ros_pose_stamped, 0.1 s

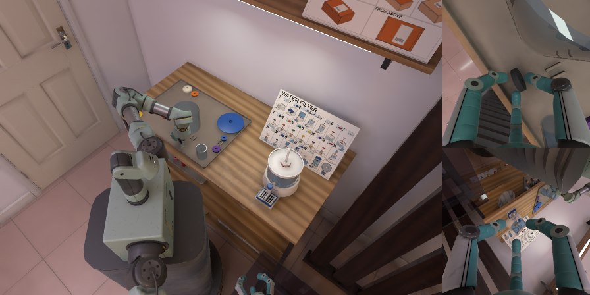R 355 -249 298, -1 77 -64, -1 64 77, 40, tips 0 -28 147, 24 14 147, -24 14 147. L 104 537 40, -17 19 -97, 74 68 0, 35, tips 0 25 146, 22 -13 146, -22 -13 146. Base. Camera 255 -423 1268, 4 59 -81, 100 -9 -2
right_pose: {position: {x: 0.3545, y: -0.2489, z: 0.2984}, orientation: {x: 0.005, y: -0.907, z: -0.422, w: 0.004}}
right_gripper: {position: 0.0402}
right_thumb: {thumb_x: 0.0000, thumb_y: -0.0283, thumb_z: 0.1466}
right_index: {index_x: 0.0244, index_y: 0.0137, index_z: 0.1468}
right_middle: {middle_x: -0.0241, middle_y: 0.0141, middle_z: 0.1468}
left_pose: {position: {x: 0.1040, y: 0.5366, z: 0.0395}, orientation: {x: -0.399, y: -0.908, z: -0.054, w: 0.119}}
left_gripper: {position: 0.0345}
left_thumb: {thumb_x: 0.0000, thumb_y: 0.0252, thumb_z: 0.1463}
left_index: {index_x: 0.0221, index_y: -0.0125, index_z: 0.1462}
left_middle: {middle_x: -0.0216, middle_y: -0.0128, middle_z: 0.1462}
base: {forward: 0.0000, left: 0.0000, turn_left: 0.000}

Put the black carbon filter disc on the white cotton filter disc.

right_pose: {position: {x: 0.3544, y: -0.2490, z: 0.2985}, orientation: {x: 0.005, y: -0.907, z: -0.422, w: 0.004}}
right_thumb: {thumb_x: 0.0000, thumb_y: -0.0290, thumb_z: 0.1474}
right_index: {index_x: 0.0244, index_y: 0.0136, index_z: 0.1468}
right_middle: {middle_x: -0.0247, middle_y: 0.0137, middle_z: 0.1469}
left_pose: {position: {x: 0.1048, y: 0.5368, z: 0.0397}, orientation: {x: -0.399, y: -0.908, z: -0.054, w: 0.118}}
left_gripper: {position: 0.0310}
left_thumb: {thumb_x: 0.0000, thumb_y: 0.0223, thumb_z: 0.1462}
left_index: {index_x: 0.0191, index_y: -0.0115, index_z: 0.1462}
left_middle: {middle_x: -0.0186, middle_y: -0.0108, middle_z: 0.1462}
base: {forward: -0.0001, left: -0.0001, turn_left: 0.000}
